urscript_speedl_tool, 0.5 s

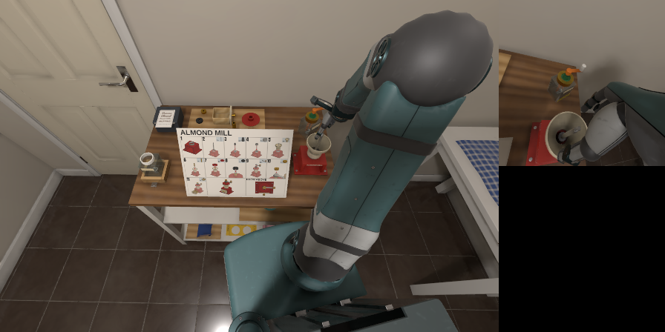R 273 618 537, -24 97 -7, 56 20 80, 48, tips 15 3 125, 15 89 125, 7 44 74. Base. Head -12 58. Camera 1703, 0 85 52, 100 0 0

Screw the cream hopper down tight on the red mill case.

speedl(in_tool([0.022, -0.004, 0.033, 0.23, -0.56, -0.78]), a=5)
rq_move(203)
set_thumb([0.000, 0.033, 0.000])
set_index([0.000, -0.039, 0.001])
set_middle([0.000, 0.000, 0.000])
set_base([0.000, 0.000, 0.000])
set_head([0.00, 0.00])
